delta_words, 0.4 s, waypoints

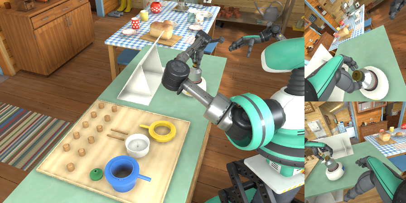R 506 656 1274, -57 65 -50, -68 -4 73, 96, tips 15 -12 123, 21 106 124, 4 106 125, -13 107 122, -28 104 102. L 245 675 1177, 1 100 -1, 13 -1 -99, 40, tips 15 -19 124, 24 -74 125, 6 -74 125, -10 -41 64, -22 -39 56. Base. Camera 858, 0 63 78, 100 0 0

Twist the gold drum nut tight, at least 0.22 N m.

R right 0t500500500 L left 1 up 1 away 2 ccw 52 close 1t501500499i500501500m500500500r500500501l500500502 B500500500
